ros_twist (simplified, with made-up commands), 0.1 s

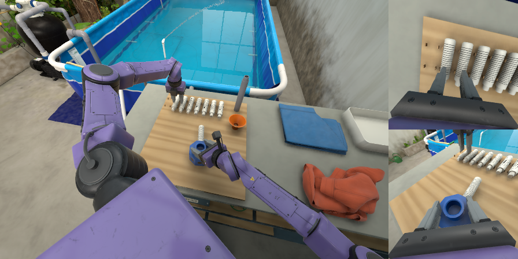R 356 294 99, 9 83 -55, 99 -11 0, 60. L 488 609 71, 8 5 -100, 58 -81 0, 34. Base. Head 47 53. Camera 101 55 677, 41 44 -80, 73 -68 0

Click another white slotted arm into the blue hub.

right_twist: {linear: {x: 0.001, y: 0.000, z: 0.000}, angular: {x: 0.00, y: -0.02, z: 0.12}}
right_gripper: {position: 0.060}
left_twist: {linear: {x: 0.014, y: 0.050, z: -0.007}, angular: {x: 0.00, y: 0.00, z: 0.00}}
left_gripper: {position: 0.034}
cmd_vel: {linear: {x: 0.000, y: 0.000}, angular: {z: 0.00}}
head: {pan: 0.00, tilt: 0.00}
